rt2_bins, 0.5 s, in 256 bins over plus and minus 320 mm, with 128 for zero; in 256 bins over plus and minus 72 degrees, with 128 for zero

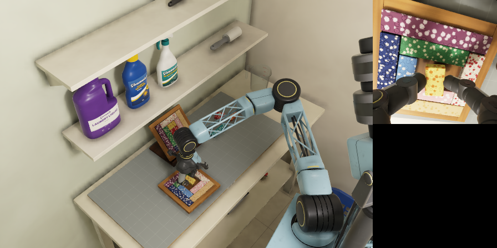R 632 -6 74, -1 -6 -100, -1 -100 6, 23, tips 0 -24 176, 30 95 176, 0 22 177, -30 98 175. Base. Camera 25 853 1494, 41 -57 -71, -83 -56 -3

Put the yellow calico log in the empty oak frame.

0 127 125 126 128 128 113 240 128 128 128 128 128 128 128 128 128 128 128 128 128 128 128
